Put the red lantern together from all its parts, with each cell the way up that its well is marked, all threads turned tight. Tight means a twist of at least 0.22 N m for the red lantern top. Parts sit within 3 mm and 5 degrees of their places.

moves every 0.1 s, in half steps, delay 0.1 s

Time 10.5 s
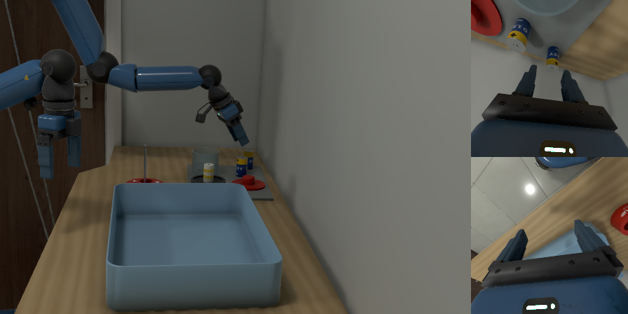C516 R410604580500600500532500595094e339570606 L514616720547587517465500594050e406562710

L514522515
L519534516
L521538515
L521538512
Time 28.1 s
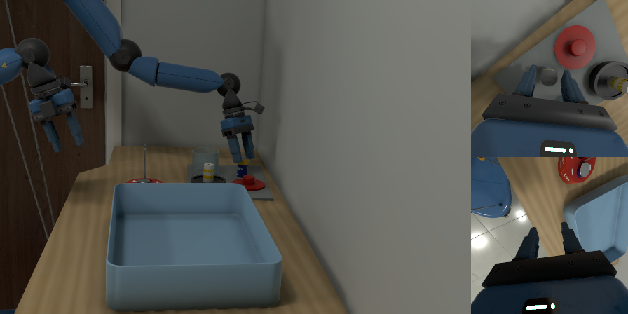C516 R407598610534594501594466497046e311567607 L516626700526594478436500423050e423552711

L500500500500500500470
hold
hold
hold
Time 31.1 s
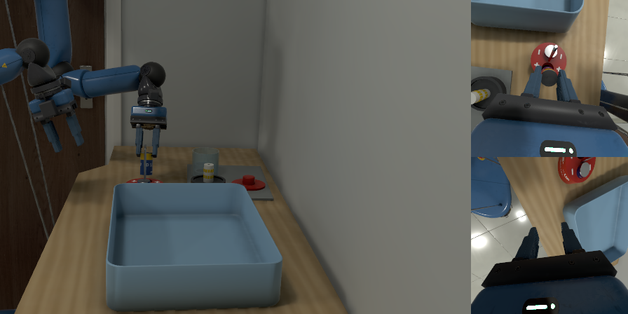C516 R408598610534594501594466497046e311567607 L449611647502585447400500497032e374570708

hold
hold
hold
L503506488500502500500
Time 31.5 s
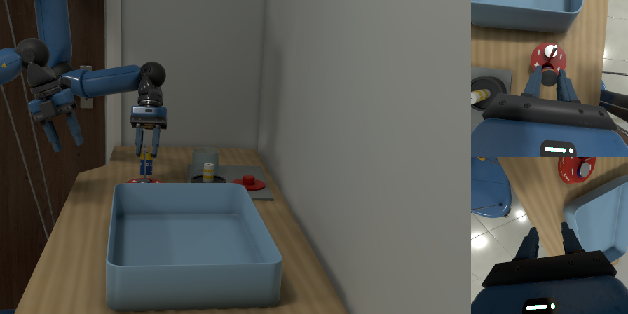C516 R407598610534594501594466497046e311567607 L449611647501585447400500497032e374570708

L504514477502504501500
L503516483
L500512493
L500506500505500499500
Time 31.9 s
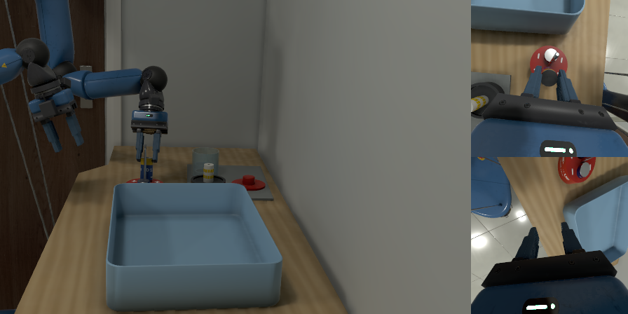C516 R408598610534594501594466497046e311567607 L449614643500585448400499499032e377570707

L500504500512500500500
L500504496517500499500
L500506493522500499500
L501508491521500501500
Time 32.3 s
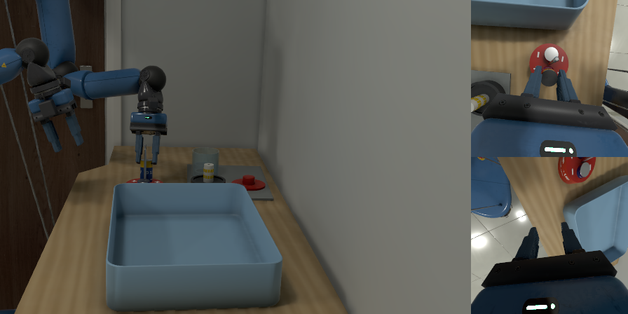C516 R407598610534594501594466497046e311567607 L449615642501590457400500499032e378569705

L501508491516500500500
L501504494509500501500
L499500497
hold
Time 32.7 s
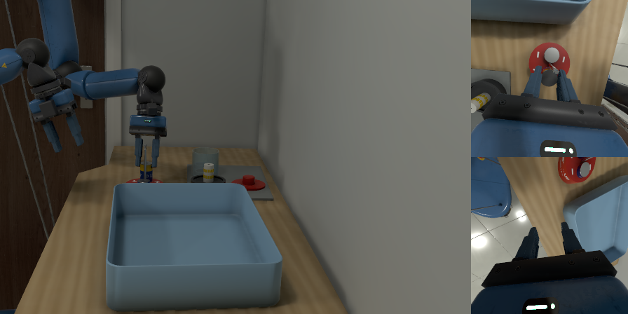C516 R408598610534594501594466497046e311567607 L449617641500594467400499499032e382569702

hold
hold
L500514500
L500528500
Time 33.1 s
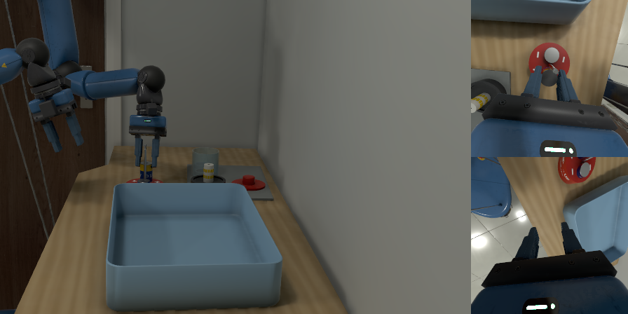C516 R407598610534594501594466497046e311567607 L449618641500594466400500499032e381569702

L500532500
L500528500
L500522500
L500514500
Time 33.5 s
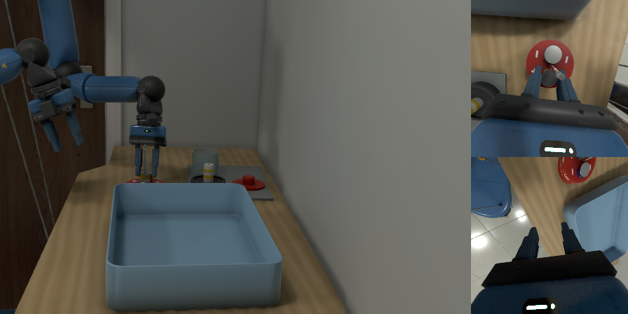C516 R407598610534594501594466497046e311567607 L449625641500594466400500499032e381569703

L500506500
hold
L500500500
hold
L500498500500500500514
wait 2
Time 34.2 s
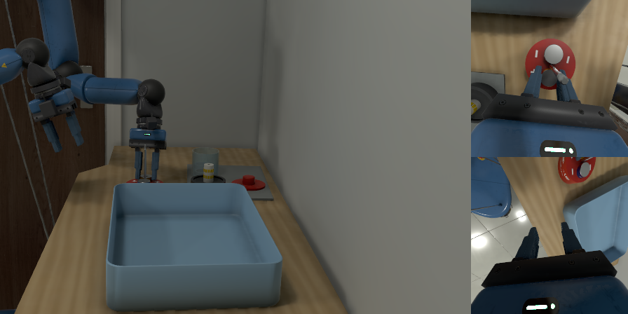C516 R407598610534594501594466497046e311567607 L449626641500594466400499499032e381569702

hold
hold
hold
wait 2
L500482500
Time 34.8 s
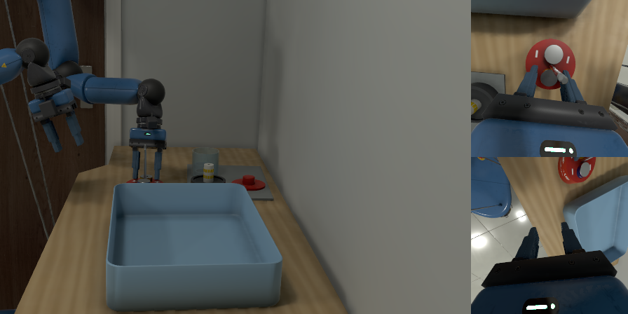C516 R407598610534594501594466497046e311567607 L449626641500594466400500499046e381569702

L499462502500498500504
L503456511500490500500
L509460524503480499500
L529470545503468499500
